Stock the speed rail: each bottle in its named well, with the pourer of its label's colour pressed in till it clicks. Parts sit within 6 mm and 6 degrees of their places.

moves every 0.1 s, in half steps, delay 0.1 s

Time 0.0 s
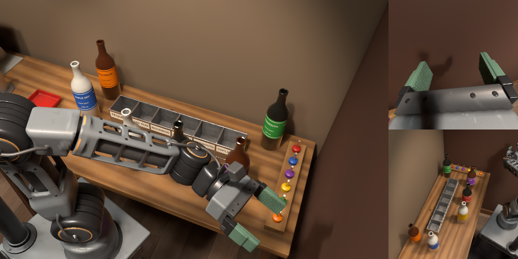C549 R537657326577518439440488421094e420616350

hold
R497502510
R490506525502498500500
R478512552504496502500
R465516577504492504500
R459520595506488504500
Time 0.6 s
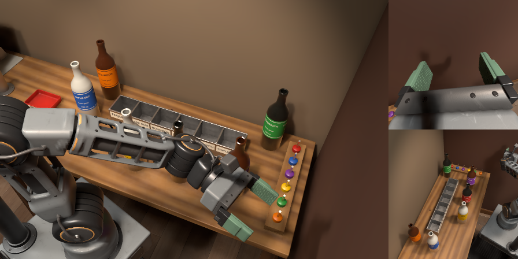C549 R531659338579521443444489418094e417616347

R455520601506486506500
R453522604507484508500
R451522604507482508500
R449520602507480508500
R447520602507478508500
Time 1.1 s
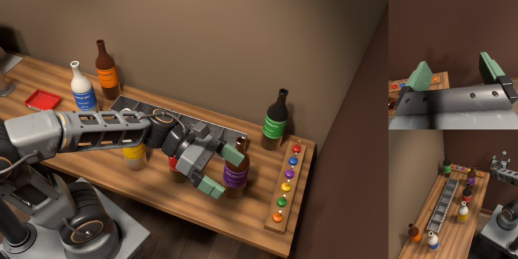C549 R518664363585527455456491411094e414618337

R443518602507476510500
R441518600507474510500
R439518599505472510500
R435516597505470510500
R431516595505466510500
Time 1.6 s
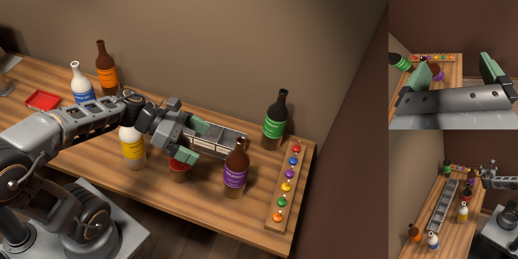C549 R500669391591537481482493402094e422618330

R426516591505464510500
R424516588503462510500
R422514586503462508500
R420514582503462508500
R417514580503460508500
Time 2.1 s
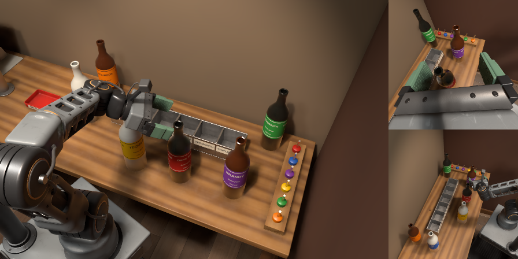C549 R481673411590543510513495401094e431618329

R415514578501460508500
R411514576501462510500
R407516575501462510500
R405516573499462508500
R403516571498462506500
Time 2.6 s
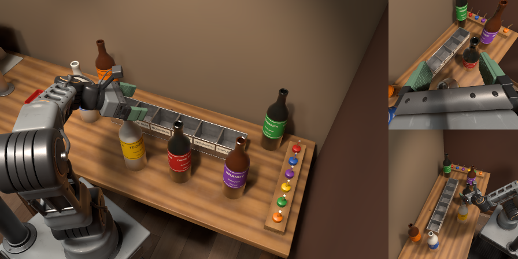C549 R457677430578549539546497411094e436616337

R403516569498462506500
R402522565499464508500
R404526565499466508500
R412530558497470508500
R427532549497476508500
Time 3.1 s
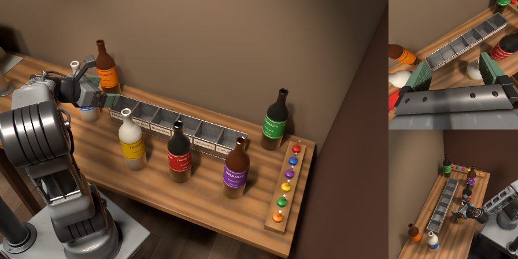C549 R432683447560555559571498430094e433615350

R446526536498482506500
R466518524500488504500
R483510513500492502500
hold
hold
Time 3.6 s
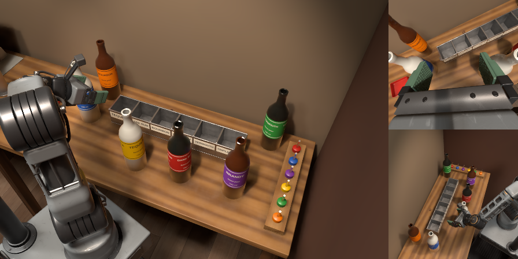C549 R423687452552557564578500437094e430615356

R500498502
R499492512
R496486526500496502500
R492476553500492502500
R489470575500488500500
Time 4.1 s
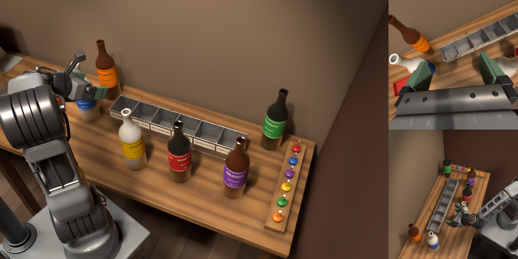C549 R422684458549557565579501439094e429615358

R486476591500486500500
R487482599498482500460
R487488601498480500460
R485494603500480500460
R485500601500478500500
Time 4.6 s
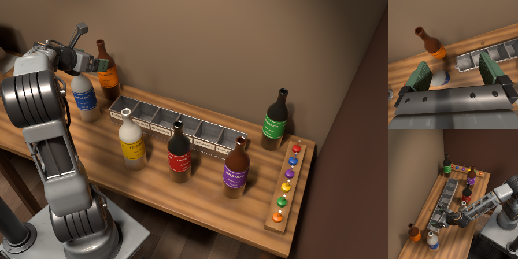C549 R418680484539559571588500452085e424619375

R485504601502476500465
R485508599504476500500
R487512595504478500500
R488518581502482500500
R492520561502484500500
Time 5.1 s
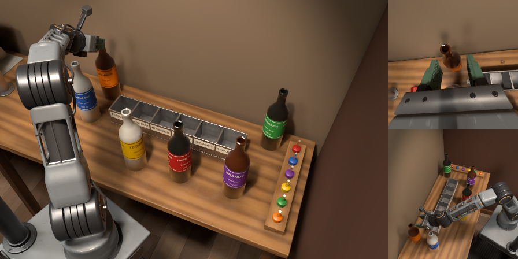C549 R414683510524558577595500470050e422628393

R493518541502488500500
R496512522502494500500
R499506510
hold
hold
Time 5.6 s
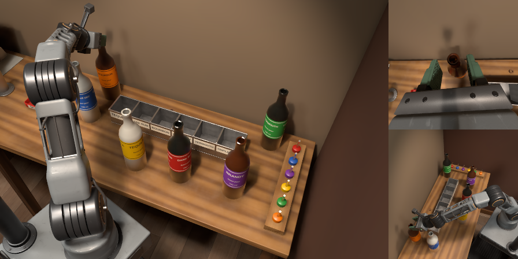C549 R413685516520558579597500475050e422631398

hold
R500512506
R503526516
R504542526
R506550530
R506548530
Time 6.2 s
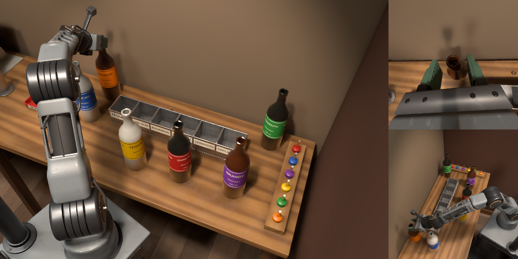C549 R414692520520558579597500475050e421636404

R506538526500500498488
R505526518
R503516510500500500468
R502508504
R502502502
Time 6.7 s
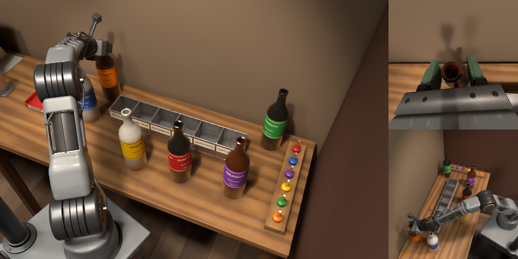C549 R415700525521558579597499475048e421641408

hold
R500500500
hold
hold
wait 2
R500488500
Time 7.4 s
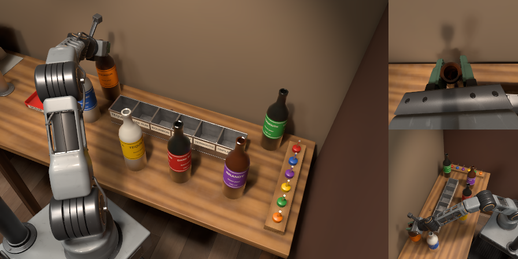C549 R415700525521558579597499475028e421641408

R500472500
R506442496
R515418487502502500500
R536410471502508500500
R555416458504512500500
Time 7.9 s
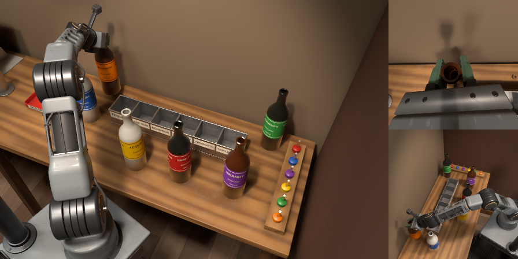C549 R418687522522559577596499473028e423636403

R572432447504514500500
R582448438502518500500
R586468434500518500500
R587478430502518500500
R589488426500518500500
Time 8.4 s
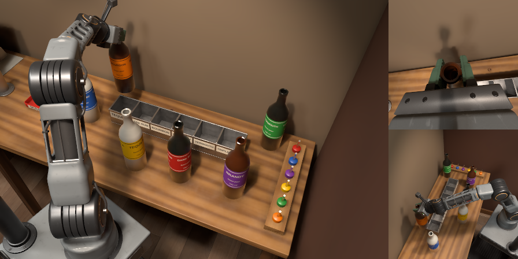C549 R440676507534558574591500459028e430624388

R589492426500518500500
R587496426500518500500
R585498424502518500500
R583500424500518500500
R579502424500518500500
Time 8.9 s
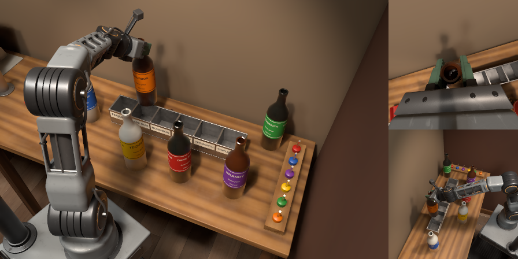C549 R463676487545558568583500445028e434618374

R569504433500516500500
R554504446500512500500
R537504461500510500500
R522500476500506500500
R509500489
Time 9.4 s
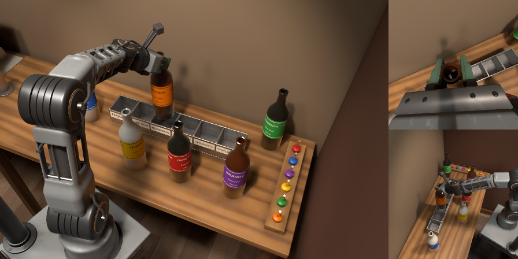C549 R477678475552558563577499437028e436617367

R502496496
hold
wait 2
R498502498
R496512496502500500500
R496518496
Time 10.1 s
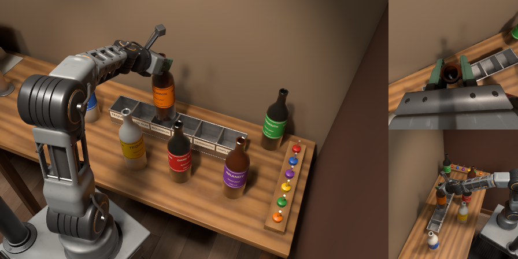C549 R477679475552557563577500436028e436617367

R496522494
R498528496
R498538498
R500550498
R500554496
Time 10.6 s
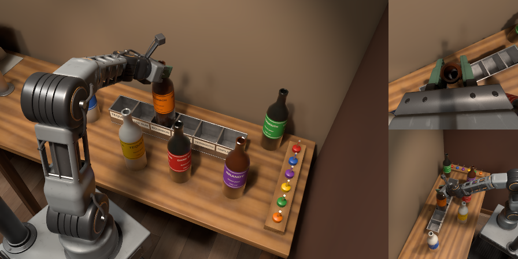C549 R477687475552557564577500437028e437618372

R500550496
R498540496
R498526496
R500516496
hold
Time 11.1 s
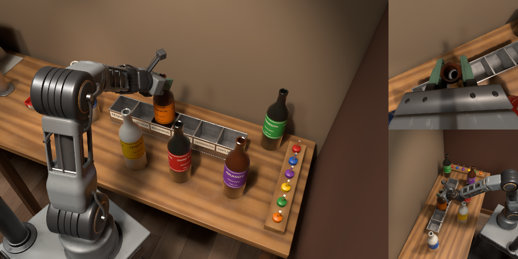C549 R476699475552557564577500437028e438619377

hold
R500502498498502500500
hold
hold
R500504498500500500517
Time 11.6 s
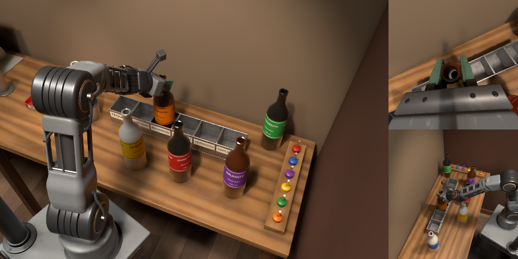C549 R476699474553557563577500436028e438619377

R500502500
R500500500
hold
R500496498
R498494496500500500504
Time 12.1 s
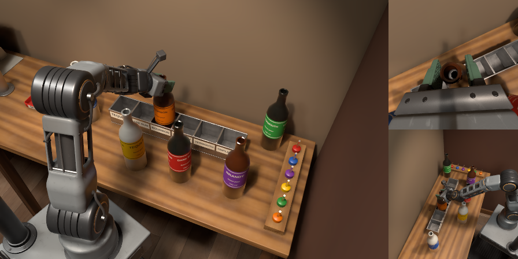C549 R476699474553557563577500436045e438619377

R491486491
R485476483
R480458469500498502500
R479446457502498502500
R494444448504500500500
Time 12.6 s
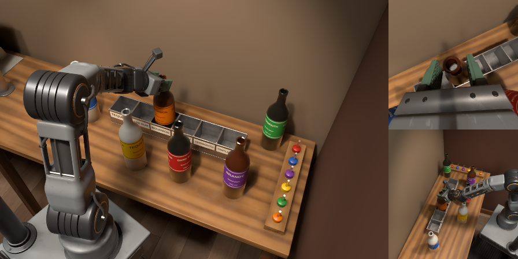C549 R472690468552557564577501437049e435616366

R520452444504506498500
R548464436502514498500
R567474427500520498500
R575484425500522498500
R579492424500524498500
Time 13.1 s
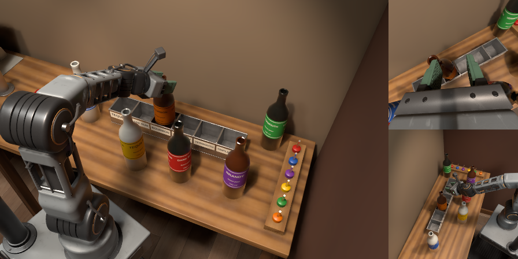C549 R483682452559555559570501429049e432615350

R579498424498526500500
R579500424498528500500
R579498424500528500500
R577498422500528498500
R577500420500528498500
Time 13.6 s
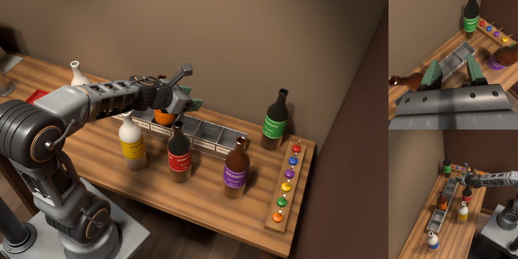C549 R504681432572555543552501414049e429615346

R575502421500528500500
R573504421500528502500
R567508423498528502500
R555516432496524502500
R544520447496518502500
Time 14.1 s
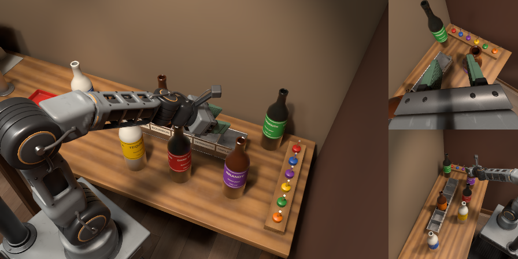C549 R523682412579556524529500404049e430615348

R530518464498512502500
R517512479498508502500
R507506489
hold
hold
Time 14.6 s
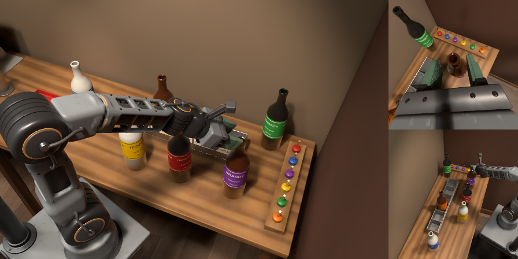C549 R528686405580557517521499402049e432615350

hold
R506510504
R514524505
R525540506
R531548508
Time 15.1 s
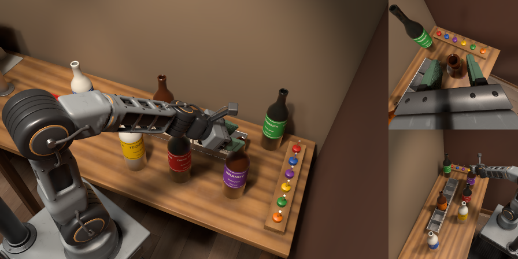C549 R531690406580557517521499402049e436615354

R531548508
R525542508502500502488
R516528505
R512516501500500500468
R506508500
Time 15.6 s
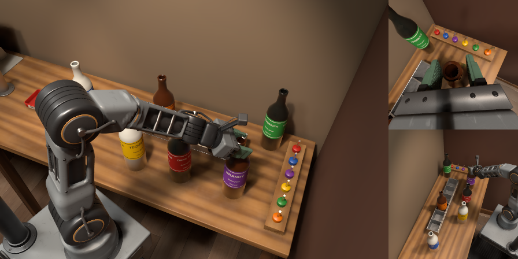C549 R537699407580558518521500402039e446616360

R502504500
hold
hold
R500490500
R500476502
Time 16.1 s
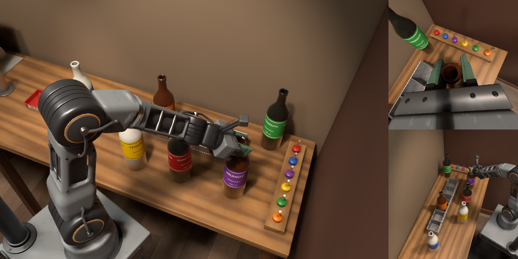C549 R538700407580558517521500402029e446617360

R498450506
R491432513502496498500
R472426536502492498500
R454432561502488498500
R442444580502484498500
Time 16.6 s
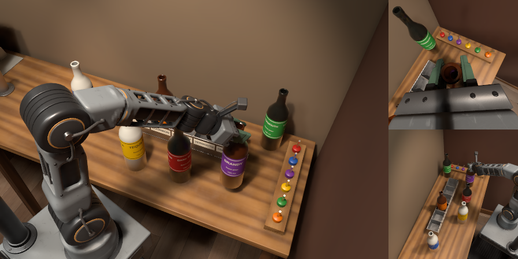C549 R532686414578559521526499403029e438615356

R438454589502480498500
R436462593500478498500
R435468595500478498500
R433476597502476498500
R435484601502472498500
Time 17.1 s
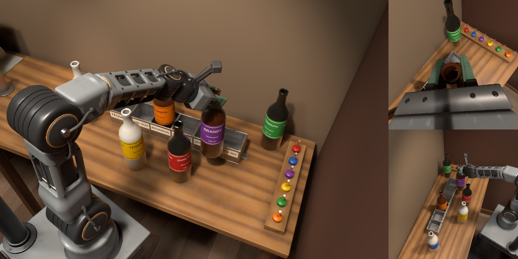C549 R515677438573558535544499410029e436615356

R435492601502472498500
R437496597500474498500
R442498586500476500500
R451500570500480500500
R467502548502486498500
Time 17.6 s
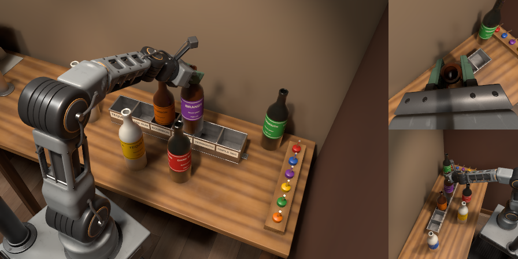C549 R500677462564558551562500422029e438616365

R480500529500490498500
R489498513
hold
hold
hold
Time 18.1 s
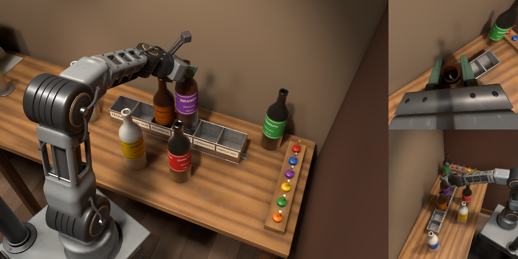C549 R497678466562558553566499425029e439617367

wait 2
R500504496500500502500
R498512494
R498518494500500502500
R498522496
R498532498
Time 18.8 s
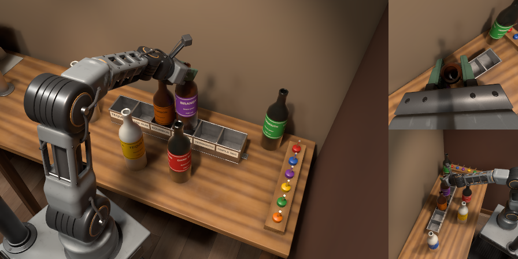C549 R497681466561558554566500425029e439617368

R498540498
R498548498
R498554496498502502500
R500548496
R498538496498500500500
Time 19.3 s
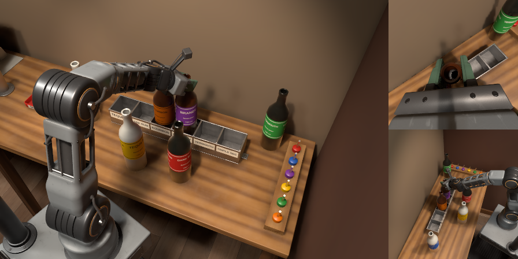C549 R497694466561559553565500424029e442619374

R498524496
R498514496
hold
hold
R500502498
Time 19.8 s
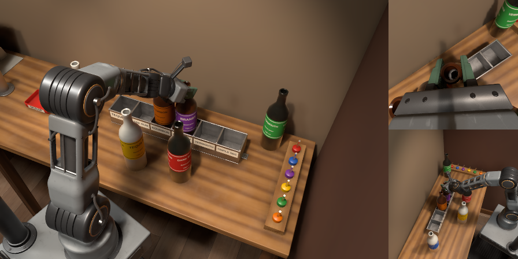C549 R497699466561558553566500425029e442619376

hold
R500506500500500502516
R502504500
hold
R500502500
R500498500500500500500
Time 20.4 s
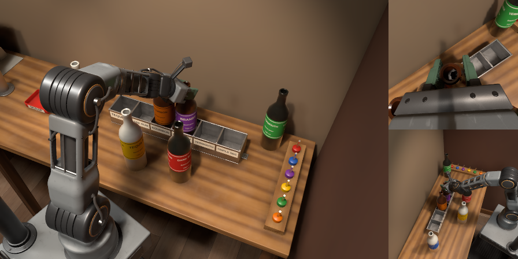C549 R497699466561559553566500425045e442620376

R498496498
R496494496500500500505
R491486493
R483476485
R470458470502504500500
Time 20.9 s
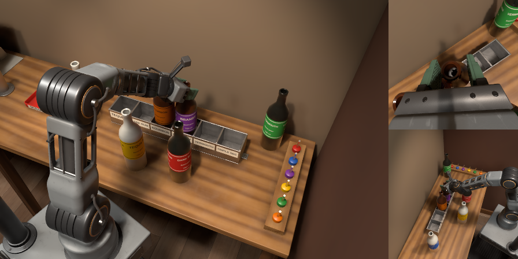C549 R495696464561559553566500425050e441618373

R461444455502510500500
R466442438502520498500
R475450426502528498500
R483464423502534500500
R487476423502536502500
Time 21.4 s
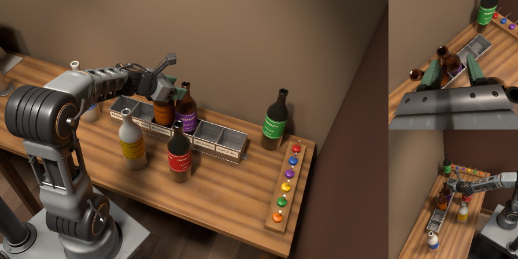C549 R487683447571557542550501413050e433615354

R491488426500536502500
R491496426500536502500
R491506428498536504500
R491512432496534504500
R492516440496530502500
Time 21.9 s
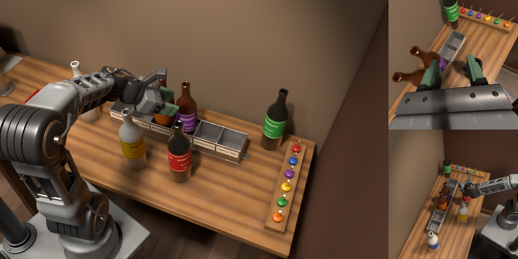C549 R485683428579558517520502402050e431615345

R493518452496524502500
R496514466496516502500
R499510480496510502500
R499504490
hold
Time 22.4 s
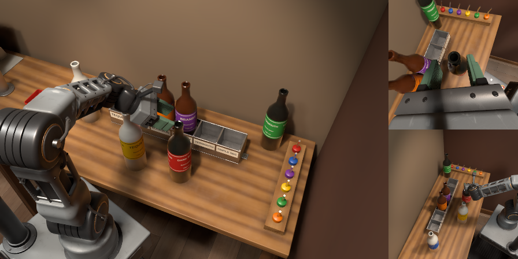C549 R484686420580560505507500400050e431615344

hold
hold
R508512501
R516526503
R528540504500502500500
R534548504
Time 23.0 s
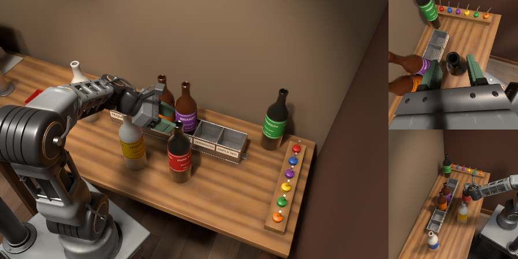C549 R486689420580560505507500400050e432615349

R532546502
R526538500500500500488
R518526501
R510516501500500500468
R506508502
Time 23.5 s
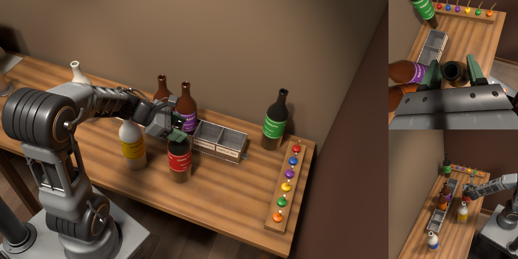C549 R493699421580560505506499400050e434615357

hold
R502500500
hold
hold
R500500500
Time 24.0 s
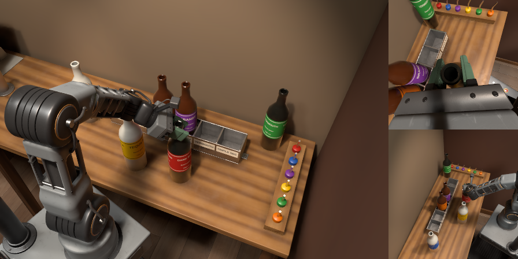C549 R494700421580560505506500400029e435615357

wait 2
R500488500
R498474502
R496454506500498498500
R491442513502494498500
R476434534502486498500
R460440555502478498500
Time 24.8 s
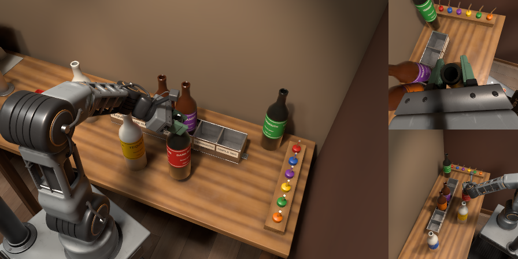C549 R492691423579560506509499400029e432615351

R447452574502470498500
R440464582502468500500
R436470583502466500500
R430474583502466500500
R425478577502466498500
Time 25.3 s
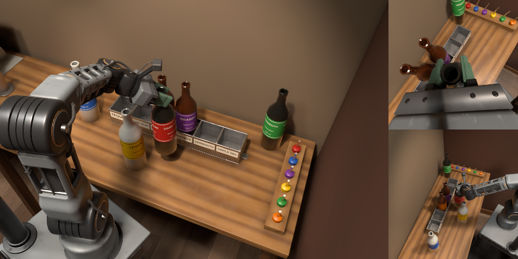C549 R477681443575560528536499407029e433615353

R421480576500468498500
R423482576500468500500
R430484581502470500500
R446488588502474500500
R464494593500478500500
